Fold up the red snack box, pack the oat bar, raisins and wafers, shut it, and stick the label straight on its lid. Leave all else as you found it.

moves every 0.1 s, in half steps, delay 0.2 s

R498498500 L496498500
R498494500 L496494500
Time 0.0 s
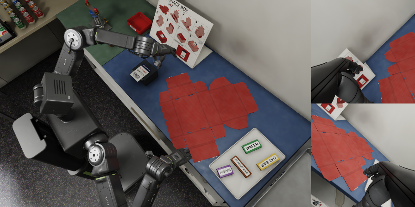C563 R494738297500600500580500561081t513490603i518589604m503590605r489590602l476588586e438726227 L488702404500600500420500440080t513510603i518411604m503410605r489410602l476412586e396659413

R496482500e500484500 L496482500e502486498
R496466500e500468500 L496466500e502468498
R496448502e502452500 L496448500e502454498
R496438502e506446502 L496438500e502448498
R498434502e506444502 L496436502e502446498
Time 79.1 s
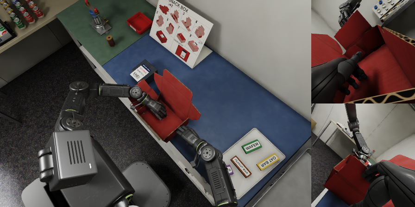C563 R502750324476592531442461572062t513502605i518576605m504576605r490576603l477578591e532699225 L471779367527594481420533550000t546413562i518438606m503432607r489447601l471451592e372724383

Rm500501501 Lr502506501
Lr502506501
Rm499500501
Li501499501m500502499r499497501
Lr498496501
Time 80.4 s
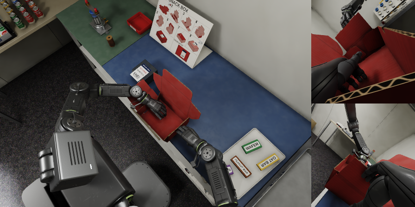C563 R503750324476592531442461572062t513502605i518576605m503576605r490576603l477578591e532699225 L472779368529593478421536550000t546413562i518439605m503436605r488444604l471451592e372725382

Lr501509496
R496498506 Lr498507496
R492498514 Lr498503498
R483500526500498500500 Lr497498501
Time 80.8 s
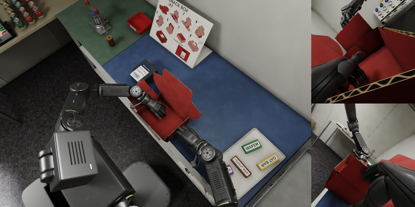C563 R502750324476592531442461572062t513502605i518576605m504577605r490576603l477578591e532699225 L471779368529593478421536550000t546413562i518439605m503437605r492450601l471451592e372725382

R473502541 Lr496493504
R465506551500496500500 Lr496490504
R456512557 Lr497488504
R452520557 Lr500487503
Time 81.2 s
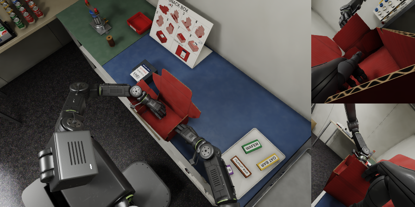C563 R500750327475592531442461571062t513502605i518576605m504577605r490576603l477578591e532700228 L471779368528593478421536550000t546413562i518439605m503437605r489452600l471451592e372725382

R454532553m499500500e498508564 Lr503494502
R457544547e496512556 L496518498490496494500r503504499
R465554537i500502500e493522550 Lm500501500r502508498
R473552529e491530536 Lm500501499r501511497
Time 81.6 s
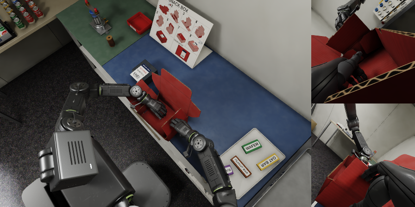C563 R494752336474592530441460570061t513502605i518575605m504577605r490576603l477578591e532702238 L471779368528593478421536550000t546413562i518439605m503437605r488438604l471451592e372725382

R481542519i500503500e491528524 Lr501513496
R488528514e494518516 Lr501513496
R492518508i499500500m501502501e496512510 Lr501513495
Ri500499500 Lr501511496
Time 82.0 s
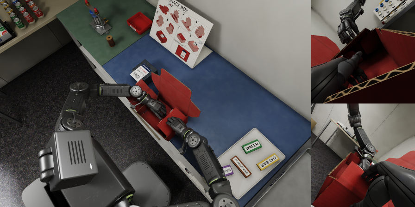C563 R489760341474592530441460570061t513502605i518577605m503575604r490576603l477578591e531705245 L471779368529593478421536550000t546413562i518439605m503438604r489444603l471451592e372725382

Lr500509498
Rm500500501 Lr500504501
Lr499501502
Lr499497503
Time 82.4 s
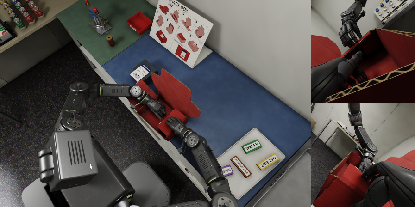C563 R489762341475592531441460570062t513502605i518577605m504577605r490576603l477578591e530707246 L471779368529593477421537550000t546413562i518439605m503438604r490452600l471451592e372725382

L496518498500496504500r499493503
L496516496508496510500r499490503
Rm500499501 L500514496514496516500r500488503e514478514
L502512494513498518500r501489503e520476517
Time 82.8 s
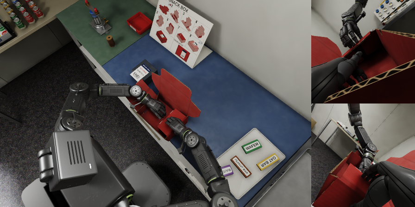C563 R488762341475592531441460570062t513502605i518576605m503577605r490576603l477578591e530707246 L471779368529593477421537550000t546413562i518439605m503438604r489450601l471451592e372725382

R502502498498500500500 L502512494510500516500r501492503
L502514496506500510500i499501501r501496502
Rm500498500 Li499501501r500505500
L498516498i499502501
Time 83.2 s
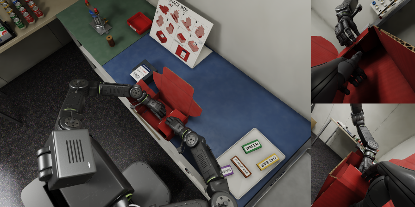C563 R488762342475592531441460570062t513502605i518576605m503577606r490576603l477578591e530707246 L471779368522596485418527551000t546413562i518439605m503438604r490440604l471451592e373721385

Li499501501
Rm500497500 Li499500501
R500500500500500500500m500496500 L500500500500500500500i500498501
Li500496501
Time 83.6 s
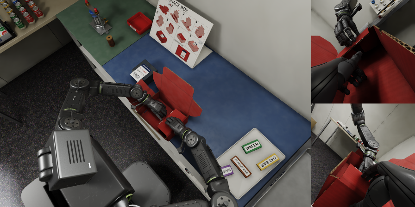C563 R488762342475592530441461571063t513502605i518577605m503578606r490576603l477578591e530707246 L471779367521597485418526551000t546413562i517441605m503438604r490442604l471451592e374721385

Li501494501
Rm500496500 Li501493501
Li501499500
Rm499496499 L498504498i500503499
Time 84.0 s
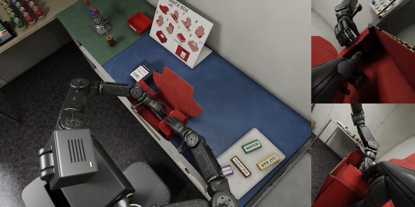C563 R488762342474592531441460570062t513502605i518576605m504577606r490576603l477578591e530707246 L471779368522596485418526551000t546413562i518436606m503438604r490444604l471451592e374721385

R500502494 L498512496504500502500
R500504494498500498500 L498518496504498504500
R502504494m500496500 L498520496i500501500
L498520496502500504500i500502500
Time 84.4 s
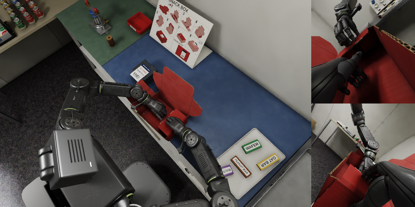C563 R488762342475592531441460570062t513502605i518576605m503577605r490576603l477578591e530707246 L471779368522597486418526551000t546413562i518438605m503438604r490444603l471451592e374720385

Li500503500
Li500504500
Rm501495501 Li500505501
Ri500499500l500499500 Li500506501
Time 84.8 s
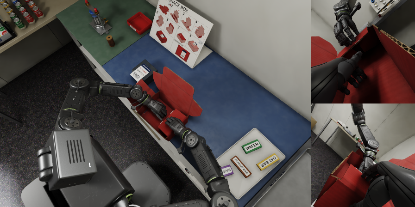C563 R488762341475592530441461571062t513502605i518577605m503577605r490576603l477578591e531707246 L471779367522597487418526551000t546413562i518438605m503438604r490444603l471451592e374720385

R504510500496498498500t500504500i500495500m501494500r500496500l500495501 Li500507500
R506520504492494498500m501495500l500495501 L498520498
R510530506486490494500t500504500i500495500r500496500l500494500 Li500507499
R514540510482488491500t500504500i500499500m500499500r500496500l500495500
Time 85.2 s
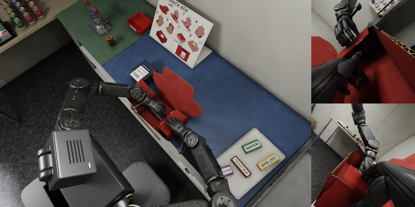C563 R488763341475592529440462571059t513504605i518575605m503577605r490574603l477574591e530707246 L471779367522597486418526551000t546413562i517439606m503438604r490445604l471451592e374721385

R514542508478488491500t500504500m500501500r500496500l500495500 Li501507498
R512542506476490491500t500504500r500501500l500495500 Li501506498
R510530502474492493500t500504500l500495500 Lr500500501
R508526496474494491500t500504500l500495500 Li501505499r500500501
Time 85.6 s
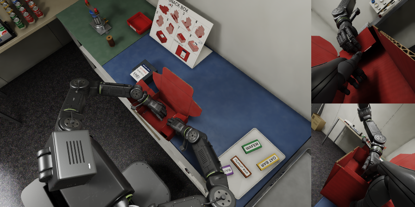C563 R490769342477595519435470570054t513509605i518574605m504576605r490571602l477567592e529708251 L472779367522597486418526551000t546413562i517440605m503438604r490446603l471451592e374721385

R508528492472496491500t500504500r499500500l499500500 Li501505500
R508534490470498491500t500504500e495474540 Li501504501
R508538486468498493500t500504500m500499501 Li500505501
R507542482466498493500i500497501m500498501r500498501 Li499505501
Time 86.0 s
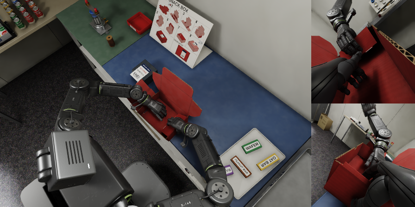C563 R491770342480598508431481570052t513513605i518577605m504579604r490576601l478568591e529705257 L471779367522597487418526551000t546413562i518440605m503438604r490445604l471451592e374721385

R507544482468500493500t500504500m499498501r500497501 Li499503501
R507546480i500496501m500498501r500497501
R505546482478500495500t500503500i500496501m500498501r500497501 Li500502500r500501500
R506504502500500500500t500499500i500491501m500493502r500491502l499497502 L506504502500500500500i501502499r500502500
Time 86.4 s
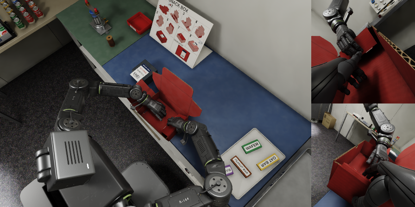C563 R492770341483598498431489571052t513518605i518581604m503584604r490581601l478572590e528701261 L471779367522597487418526551000t546413562i517439606m503438604r490445604l471451592e374721385

Rt500489499i500486501m500483501r500487502l499500502 Li502500499
R506504502498500500500t500489500i500484501m500483501r500486502 Li502499499
Ri499486501m499482500r500487501l499499501 Li501499499
Ri499488500m499484499r499489500l499500500
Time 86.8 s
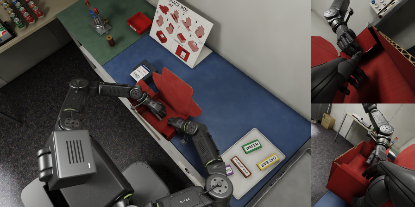C563 R492769342482598500431487571053t513513604i518577605m504580605r490577602l477573592e529701260 L471779367523596486418527551000t546413562i518440605m503438604r490445604l471451592e373721385

Rm499485499 L500502498i499500500
Rm500487498r500493500l500501500 Li499500501
Rm500488498
Ri500496500
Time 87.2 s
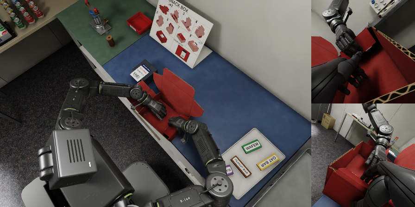C563 R492769342482598499431488571050t513507605i518568605m503572606r489570602l476573592e529701261 L471779368523596486418527551000t546413562i518439605m503438604r490443605l471451592e374721385

Ri500498500r500497500
Rt500503500i500500501r500498500
Rt500504500m500491499r500499500
Ri499501500
Rt500505500i499502500m500492499r499500500
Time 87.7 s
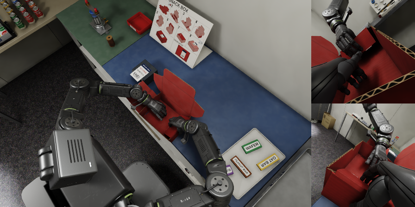C563 R492769342482598498431489571051t512505605i518567606m503570605r490568602l477574592e529700261 L472779368523596487418526551000t546413562i518439606m503438604r490445604l471451592e374721385

Ri500502500r500501500 L500498500
Rt500506499i500502500 L498488500
Ri500502500r500501500 L494466504
Ri500502500m500492500r500501500 L490438510
Rt500506500r500502500 L482418515
L475408519498498500500
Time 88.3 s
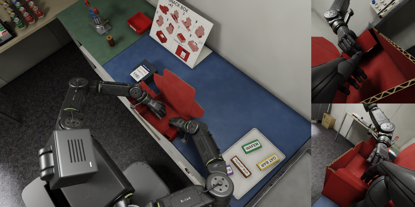C563 R492769342482598498431489571052t512506604i517570606m504571605r489570602l477574592e529700261 L471776368522597486418526551000t546413562i518439606m503438604r490447604l471451592e373720385

L465414527492498496500
Rt500507501 L453432537486494490500
L445456544482492485500
L441476546478490483500
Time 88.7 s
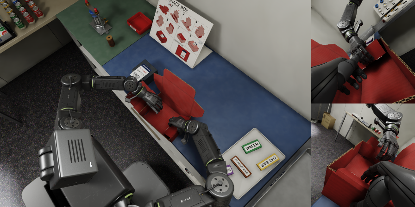C563 R492769342482598498431489572052t513507604i517571606m504571605r489571602l477574592e529700261 L466761372524596485418528550000t546413562i518439606m503438604r490447604l471451592e367713387

L447488540480492485500
Rt500503500i500499500m500495501r500498500l500499500 L459494529484494488500
Rt500501500i500496500m500499501r500495500l500496500 L475496519490496492500
Rt500499500
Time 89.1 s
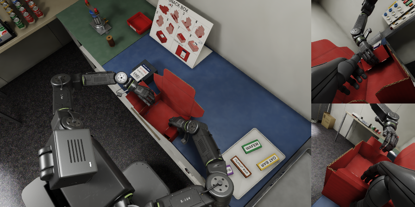C563 R492769342482598498431489572052t512507605i517571606m504571605r489571602l477573592e529700261 L457757379533591476419540542000t546413562i518439606m503438604r490447604l471451592e357708384

Rt500501500i501500500m500499500r500499500l500496499 L496498502498498498500
Rt500507500i500499500m500498500
Rt501509500i500497500m500497500
hold
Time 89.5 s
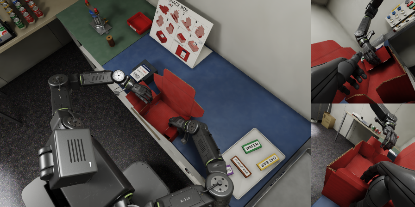C563 R492769342482598498431489572053t512505605i518570606m504572605r490570602l477568592e529700261 L455756381536590473419544539000t546413562i518439606m503438604r490447604l471451592e354707383

Rt500507500
hold
L500500496
hold
hold
L498498496
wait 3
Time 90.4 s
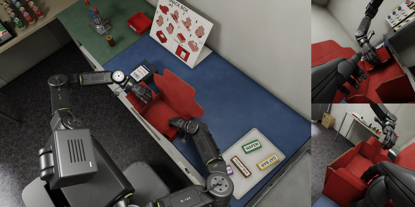C563 R492769342482598498431489572052t512507605i517570606m504573605r490571602l477567591e529700261 L455756380536590473419544539000t546413562i518439606m503438604r490447604l471451592e354707383

Lt500500501i501482499m500475503r499480502l497485500
Li504448483m501435484r496442488l495456489
Li504449480r496440481l495451481
Lt501500499m501466481l497466481
Lt500500499m500490491r499486489l501486489
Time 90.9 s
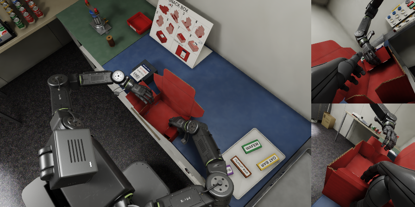C563 R492769342482598498431489572052t512507605i517570606m504573605r490571602l477567591e529700261 L455756380536590473419544539000t547413563i519415604m503407606r488421606l467432591e354707383

Lt500500501i501495495m500496496r499495495l501495495
Lt500500501i500496495r500497496
Li500497496r500498497
Lt500500499r500498497
